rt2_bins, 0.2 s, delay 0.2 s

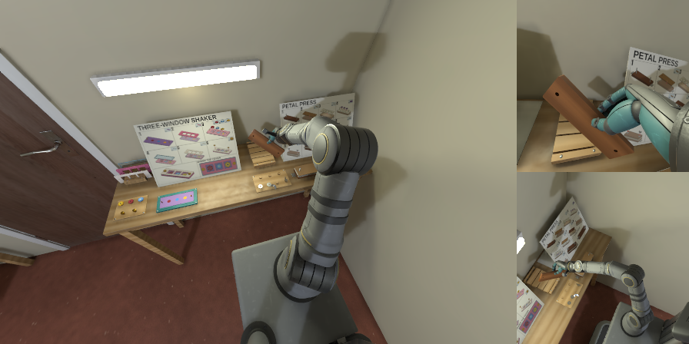R 595 -75 991, 30 39 -87, 83 -56 4, 5, tips 13 30 104, 17 48 105, 4 48 105. Base. Camera 12 139 1543, 59 -16 -79, -26 -96 0

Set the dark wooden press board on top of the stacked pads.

0 113 119 127 148 130 107 255 128 128 128 128 128 128 128 128 128 128 128 128
